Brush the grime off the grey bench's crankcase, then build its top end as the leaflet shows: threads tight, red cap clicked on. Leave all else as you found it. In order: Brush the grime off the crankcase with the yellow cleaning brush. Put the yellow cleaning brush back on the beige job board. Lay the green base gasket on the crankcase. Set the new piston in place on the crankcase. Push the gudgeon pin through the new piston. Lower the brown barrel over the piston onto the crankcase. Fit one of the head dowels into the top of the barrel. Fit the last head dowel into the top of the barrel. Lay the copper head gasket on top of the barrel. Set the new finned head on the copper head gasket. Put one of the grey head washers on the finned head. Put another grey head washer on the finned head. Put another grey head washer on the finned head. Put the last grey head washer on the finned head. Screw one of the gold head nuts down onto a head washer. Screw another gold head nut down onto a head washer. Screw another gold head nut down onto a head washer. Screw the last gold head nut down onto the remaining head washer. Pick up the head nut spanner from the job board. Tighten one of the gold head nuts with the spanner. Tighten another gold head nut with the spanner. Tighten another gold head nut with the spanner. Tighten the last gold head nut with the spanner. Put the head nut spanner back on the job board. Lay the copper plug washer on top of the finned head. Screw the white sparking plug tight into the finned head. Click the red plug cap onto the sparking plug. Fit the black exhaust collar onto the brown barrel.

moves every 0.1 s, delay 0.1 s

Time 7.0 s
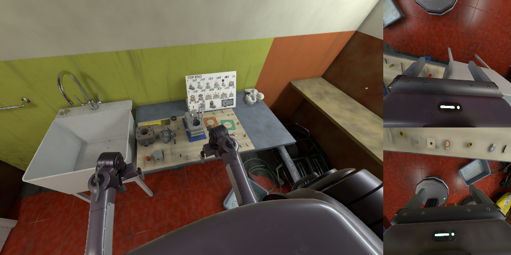C551 R528677344499600502593500538110e548627255 L426675310500600500407500462110e446627222 E478550

R500492501508500503500
R499490501509500504500
R499490501509500504500
R499493501507500503500
R500495500505500501500
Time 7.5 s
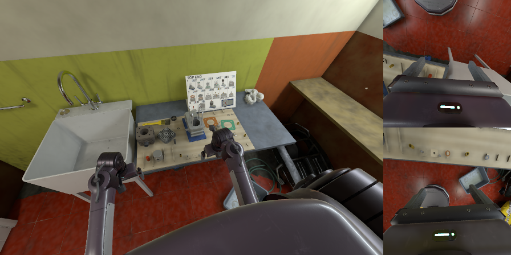C551 R527673346493598517593500538110e548627248 L426675310500600500407500462110e446627222 E478550

hold
R500499500
hold
hold
hold
hold
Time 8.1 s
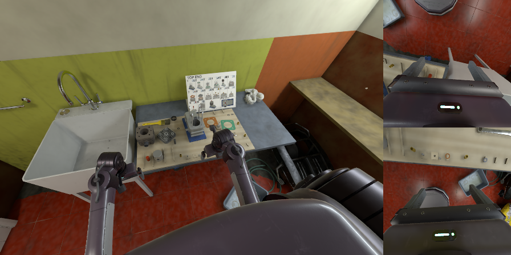C551 R527673346493598519593499538110e550627247 L426675310500600500407500462110e446627222 E478550

R500499498
R500498497
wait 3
L500499499
L498497502502500501500
L496493507504501503500
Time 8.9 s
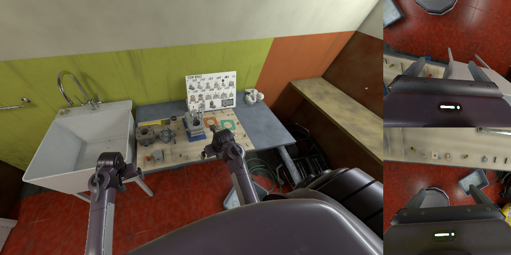C551 R527672345493598519593499538110e549627246 L426675310500600500407500462110e446627222 E478550

L493488513506502505500
L491483518508502507500
L490479523510503508500
L492475526512504509500
L494470529514506510500
